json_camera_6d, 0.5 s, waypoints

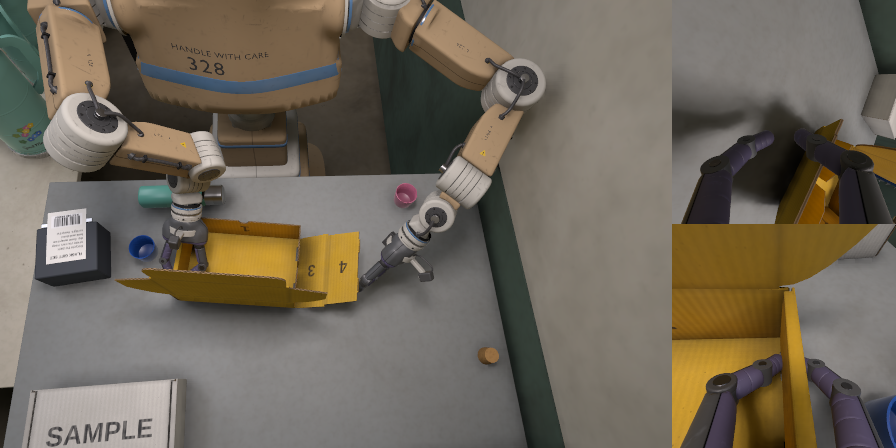R -336 119 923, -18 91 37, -98 -17 -7, 2, tips 0 -7 144, 0 12 145. L 64 129 913, -55 65 52, -53 21 -82, 20, tips 0 19 146, 0 -18 146. Base. Camera 960, 10 -35 -93
{"right": {"position": [-0.336, 0.119, 0.923], "rotation": [-0.002, 0.378, -0.926, -0.983, -0.170, -0.067], "gripper": 0.002, "thumb": [0.000, -0.007, 0.144], "index": [0.000, 0.012, 0.145]}, "left": {"position": [0.064, 0.129, 0.913], "rotation": [0.648, 0.727, -0.228, -0.526, 0.211, -0.824], "gripper": 0.020, "thumb": [0.000, 0.019, 0.146], "index": [0.000, -0.018, 0.146]}, "base": [0.000, 0.000, 0.000]}

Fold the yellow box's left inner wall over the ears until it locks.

{"right": {"position": [-0.337, 0.120, 0.924], "rotation": [-0.004, 0.377, -0.926, -0.984, -0.168, -0.064], "gripper": 0.000, "thumb": [0.000, 0.019, 0.127], "index": [0.000, -0.031, 0.115]}, "left": {"position": [-0.005, 0.119, 0.885], "rotation": [0.409, 0.761, -0.504, -0.703, -0.089, -0.705], "gripper": 0.045, "thumb": [0.000, 0.035, 0.146], "index": [0.000, -0.029, 0.146]}, "base": [0.000, 0.000, 0.000]}
